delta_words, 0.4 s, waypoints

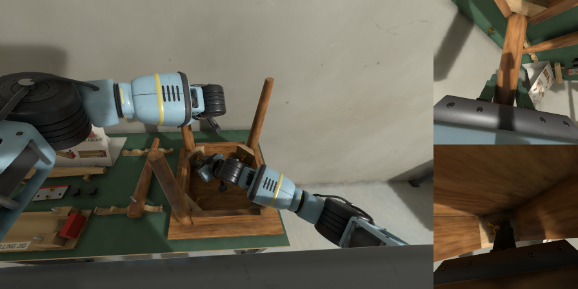R -80 549 377, -61 57 55, -67 -1 -74, 0. L -128 365 456, -55 66 51, -67 0 -74, 37. Base. Camera 614, 0 75 66, 100 0 0

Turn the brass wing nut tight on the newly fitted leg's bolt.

R right 18 up 27 away 25 tipaway 0 L right 1 down 9 near 1 tipnear 1 close 10 B500500500
